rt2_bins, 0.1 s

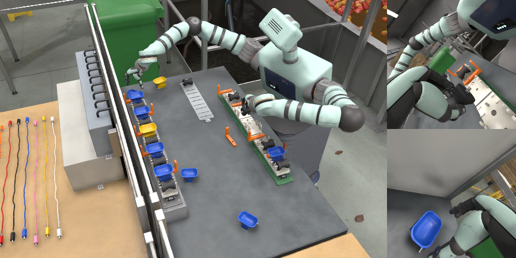R 650 -495 923, 0 0 -100, 42 -91 0, 75, tips 12 -6 104, 17 81 107, 3 84 106. L 399 44 979, -9 -30 -95, 30 90 -31, 20, tips 13 -23 104, 17 -54 105, 3 -56 105. Base. Camera 1245 803 1904, -43 -59 -68, -79 61 -2

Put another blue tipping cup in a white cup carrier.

0 128 128 128 128 128 128 16 128 128 128 128 128 128 128 128 128 126 140 123 128 128 128 238 128 128 128 128 128 128 128 128 128 128 128 128
